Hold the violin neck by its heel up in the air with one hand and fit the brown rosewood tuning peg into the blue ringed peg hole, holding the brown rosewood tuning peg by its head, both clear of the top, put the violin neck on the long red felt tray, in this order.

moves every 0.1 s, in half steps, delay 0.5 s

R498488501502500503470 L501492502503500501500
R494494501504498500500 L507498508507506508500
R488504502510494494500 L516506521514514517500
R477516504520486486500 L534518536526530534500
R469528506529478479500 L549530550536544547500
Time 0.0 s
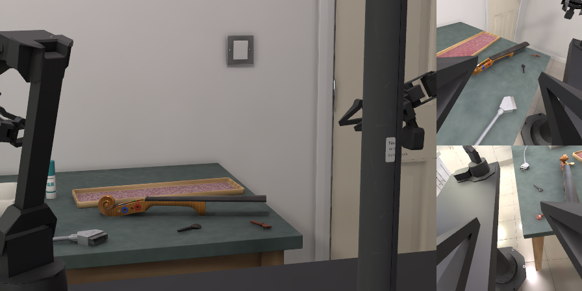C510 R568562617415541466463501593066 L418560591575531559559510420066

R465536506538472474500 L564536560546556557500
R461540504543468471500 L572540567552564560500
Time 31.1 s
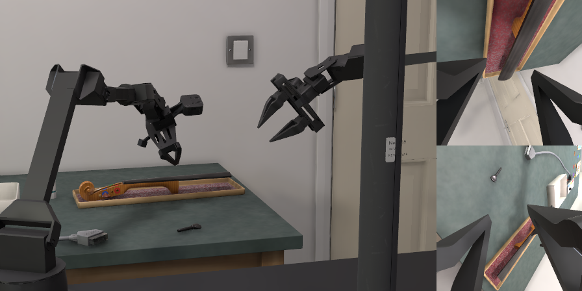C510 R526569637429568480434427482040 L476589680524578558476447581049

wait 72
R500468500
hold
hold
hold
hold
hold
hold
hold
hold
hold
hold
hold
hold
hold
hold
hold
hold
hold
hold
hold
hold
hold
hold
hold
hold
hold
hold
hold
hold
hold
hold
hold
hold
hold
hold
hold
hold
hold
hold
hold
hold
hold
hold
hold
hold
hold
hold
hold
hold
hold
hold
hold
hold
hold
hold
hold
hold
hold
hold
hold
hold
hold
hold
hold
hold
hold
done
